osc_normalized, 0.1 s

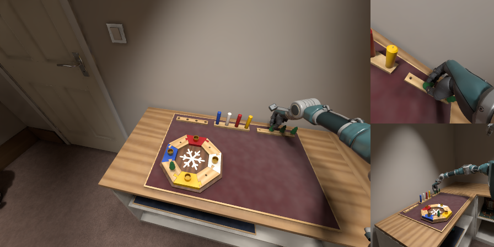R 700 -437 72, 0 0 -100, 99 -17 0, 9, tips 15 31 124, 24 53 125, 6 58 126, -10 40 65, -21 39 59. Base. Camera 136 -1 612, 72 4 -70, 5 -100 0

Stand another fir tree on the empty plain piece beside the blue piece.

[0.000, 0.000, 0.000, 0.000, 0.000, 0.000, 1.00, 0.000, 0.010, -0.006, -0.004, -0.006, -0.004, 0.001, -0.011, -0.010, 0.000, 0.000, -0.006, 0.000, 0.000, 0.000, 0.000, 0.000, 0.000]
